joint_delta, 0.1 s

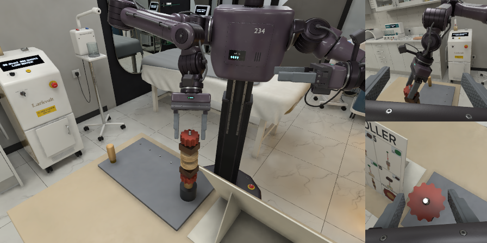R joints 111 47 -107 120 -65 -17 -30, 526 -130 1078, 53 11 -84, 20 -98 0, 66. L joints 43 63 -29 114 -43 47 -124, 449 84 1259, -4 -100 -7, -98 6 -21, 110. Torso joints 786. Base. Camera 1015 -24 1448, -81 -21 -54, -26 97 1

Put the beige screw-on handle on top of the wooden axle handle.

R512508509515485510510500 L499500501501501500501500 B500500500
